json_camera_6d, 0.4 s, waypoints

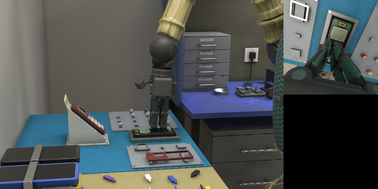R 52 85 1240, -6 97 25, -14 -25 96, 11. Camera 440, 0 -97 -25
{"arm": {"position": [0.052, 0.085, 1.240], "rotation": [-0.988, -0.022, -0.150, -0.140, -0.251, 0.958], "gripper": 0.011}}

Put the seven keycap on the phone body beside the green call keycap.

{"arm": {"position": [0.056, 0.090, 1.237], "rotation": [-0.988, -0.020, -0.150, -0.141, -0.245, 0.959], "gripper": 0.006}}
